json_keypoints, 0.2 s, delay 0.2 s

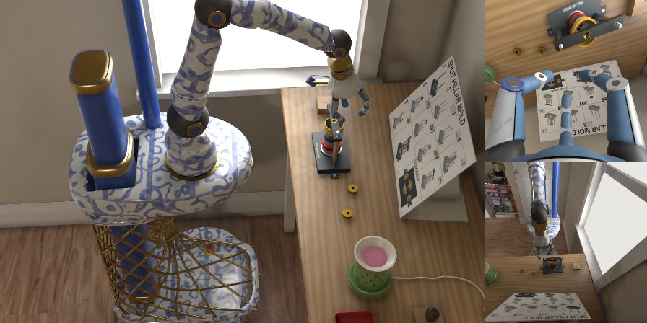R 504 51 250, 23 2 -97, 73 66 19, 47, tips 0 -31 146, 28 16 146, -27 16 146. Base. Camera 179 -1242 1537, 1 66 -75, 100 -4 -2
{"arm": {"points": [476.0, 47.9, 366.6, 479.2, 28.5, 243.6, 528.0, 72.9, 256.2], "thumb": [0.0, -31.2, 146.3], "index": [27.7, 15.6, 146.4], "middle": [-27.3, 16.1, 146.5]}, "base": [0.0, 0.0, 0.000]}

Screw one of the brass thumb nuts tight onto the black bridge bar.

{"arm": {"points": [486.5, -1.4, 340.0, 508.2, -33.3, 221.5, 525.5, 31.5, 226.3], "thumb": [0.0, -31.3, 146.2], "index": [27.9, 15.6, 146.4], "middle": [-27.4, 16.2, 146.5]}, "base": [-0.1, -0.1, 0.000]}
